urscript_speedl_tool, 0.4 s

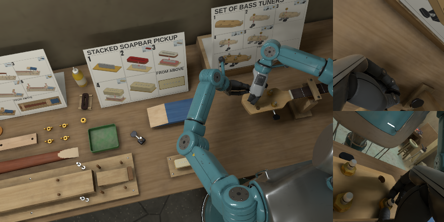R 359 1120 499, -1 100 -2, -37 -2 -93, 8, tips 17 28 106, 18 60 108, 6 44 74. L 351 1142 548, 99 11 -1, 11 -99 2, 0, tips 16 -39 124, 25 -54 125, 7 -54 126. Base. Camera 1273, 0 93 36, 100 0 0

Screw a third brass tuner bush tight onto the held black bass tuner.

speedl(in_tool([-0.001, -0.006, 0.000, 0.01, -0.03, 1.93]), a=5) # right
rq_move(255) # right
set_thumb([0.004, 0.028, -0.013]) # right
set_index([0.008, -0.032, -0.017]) # right
set_middle([0.000, 0.000, -0.011]) # right
speedl(in_tool([0.000, 0.000, 0.000, 0.00, 0.00, 0.00]), a=5) # left
rq_move(255) # left
set_thumb([0.000, 0.000, 0.000]) # left
set_index([0.000, 0.000, 0.000]) # left
set_middle([0.000, 0.000, 0.000]) # left
set_base([0.000, 0.000, 0.000])
